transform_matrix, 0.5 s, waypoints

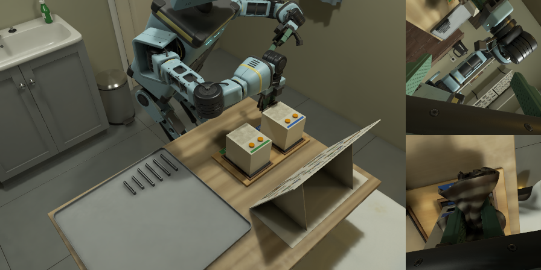R 484 -113 112, 0 0 -100, 36 93 0, 20. L 417 91 255, -4 -98 -20, 55 -19 81, 110. Base. Camera 840 -1192 1029, -38 61 -69, 86 50 -4
right matrix: -0.935 0.356 -0.002 0.484 0.356 0.935 -0.002 -0.113 0.001 -0.003 -1.000 0.112; gripper: 0.020
left matrix: 0.833 0.552 -0.038 0.417 0.081 -0.189 -0.979 0.091 -0.547 0.812 -0.202 0.255; gripper: 0.110
base: 0.000 0.000 0.000

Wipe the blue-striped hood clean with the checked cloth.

right matrix: -0.933 0.361 0.003 0.475 0.361 0.933 -0.001 -0.141 -0.003 0.000 -1.000 0.104; gripper: 0.012
left matrix: 0.834 0.549 -0.049 0.417 0.072 -0.195 -0.978 0.091 -0.547 0.812 -0.202 0.256
